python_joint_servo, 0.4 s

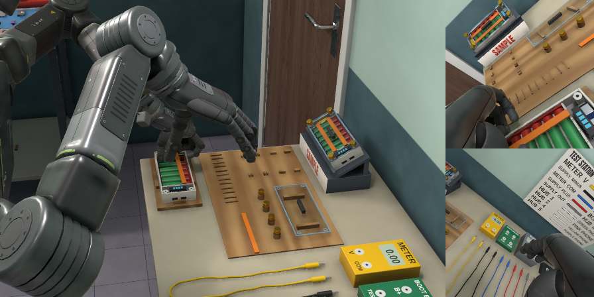R joints 126 56 -76 114 -91 98 -123, 434 -228 358, 0 0 -100, 100 0 0, 96, tips 15 -12 123, 21 106 124, 4 106 125, -13 107 122, -28 104 102. L joints 110 62 -119 130 44 -64 84, 444 234 53, 1 1 -100, -100 -2 -1, 20, tips 17 -22 107, 17 -70 108, 7 -44 74, -10 -40 66, -21 -39 60. Torso joints 219. Base. Camera 300 -1028 856, 16 84 -52, 98 -19 0
right.servo_j([2.196, 0.983, -1.333, 1.995, -1.588, 1.715, -2.140])
right.gripper.move(0.096)
right.move_thumb(0.015, -0.012, 0.123)
right.move_index(0.021, 0.106, 0.124)
right.move_middle(0.004, 0.106, 0.125)
right.move_ring(-0.013, 0.107, 0.122)
right.move_little(-0.028, 0.104, 0.102)
left.servo_j([1.916, 1.085, -2.080, 2.273, 0.770, -1.112, 1.459])
left.gripper.move(0.020)
left.move_thumb(0.017, -0.022, 0.107)
left.move_index(0.017, -0.070, 0.108)
left.move_middle(0.007, -0.044, 0.074)
left.move_ring(-0.010, -0.040, 0.066)
left.move_little(-0.021, -0.039, 0.060)
torso.move(0.219)
base.move(0.000, 0.000, 0.000)

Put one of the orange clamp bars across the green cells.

left.servo_j([1.902, 1.083, -2.084, 2.270, 0.752, -1.106, 1.466])
left.gripper.move(0.009)
left.move_thumb(0.017, -0.028, 0.106)
left.move_index(0.018, -0.063, 0.108)
